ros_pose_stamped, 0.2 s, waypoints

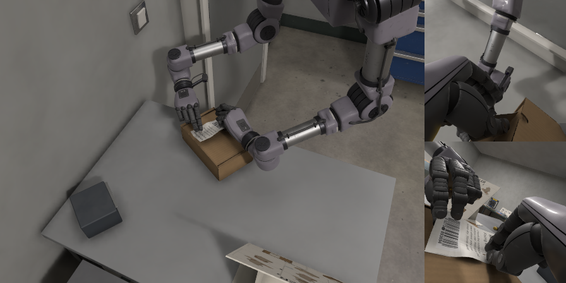R 395 -14 94, -6 65 -75, 12 75 64, 0, tips 14 40 123, 21 49 125, 5 49 125, -12 42 60, -27 38 55. L 314 -17 105, 49 -70 -53, 1 61 -80, 28, tips 15 -24 125, 22 -67 125, 5 -67 125, -11 -40 66, -27 -37 59. Base. Camera 508 776 1012, -12 -61 -78, -97 25 -5
right_pose: {position: {x: 0.3953, y: -0.0141, z: 0.0935}, orientation: {x: -0.047, y: -0.935, z: -0.347, w: 0.052}}
right_gripper: {position: 0.0000}
right_thumb: {thumb_x: 0.0136, thumb_y: 0.0398, thumb_z: 0.1228}
right_index: {index_x: 0.0206, index_y: 0.0491, index_z: 0.1251}
right_middle: {middle_x: 0.0050, middle_y: 0.0487, middle_z: 0.1248}
right_ring: {ring_x: -0.0116, ring_y: 0.0415, ring_z: 0.0602}
right_little: {little_x: -0.0273, little_y: 0.0384, little_z: 0.0548}
left_pose: {position: {x: 0.3141, y: -0.0173, z: 0.1046}, orientation: {x: -0.109, y: 0.867, z: -0.430, w: 0.227}}
left_gripper: {position: 0.0282}
left_thumb: {thumb_x: 0.0149, thumb_y: -0.0240, thumb_z: 0.1249}
left_index: {index_x: 0.0223, index_y: -0.0670, index_z: 0.1253}
left_middle: {middle_x: 0.0050, middle_y: -0.0674, middle_z: 0.1248}
left_ring: {ring_x: -0.0113, ring_y: -0.0401, ring_z: 0.0659}
left_little: {little_x: -0.0270, little_y: -0.0374, little_z: 0.0592}
base: {forward: 0.0000, left: 0.0000, turn_left: 0.000}

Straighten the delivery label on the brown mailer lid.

right_pose: {position: {x: 0.3937, y: -0.0099, z: 0.0905}, orientation: {x: -0.047, y: -0.936, z: -0.346, w: 0.052}}
right_thumb: {thumb_x: 0.0143, thumb_y: 0.0422, thumb_z: 0.1228}
right_index: {index_x: 0.0206, index_y: 0.0506, index_z: 0.1252}
right_middle: {middle_x: 0.0050, middle_y: 0.0486, middle_z: 0.1249}
right_ring: {ring_x: -0.0116, ring_y: 0.0415, ring_z: 0.0603}
right_little: {little_x: -0.0275, little_y: 0.0383, little_z: 0.0549}
left_pose: {position: {x: 0.3144, y: -0.0173, z: 0.1035}, orientation: {x: -0.109, y: 0.867, z: -0.430, w: 0.227}}
left_gripper: {position: 0.0323}
left_thumb: {thumb_x: 0.0139, thumb_y: -0.0200, thumb_z: 0.1257}
left_index: {index_x: 0.0221, index_y: -0.0667, index_z: 0.1253}
left_middle: {middle_x: 0.0050, middle_y: -0.0667, middle_z: 0.1247}
left_ring: {ring_x: -0.0116, ring_y: -0.0402, ring_z: 0.0652}
left_little: {little_x: -0.0274, little_y: -0.0380, little_z: 0.0594}
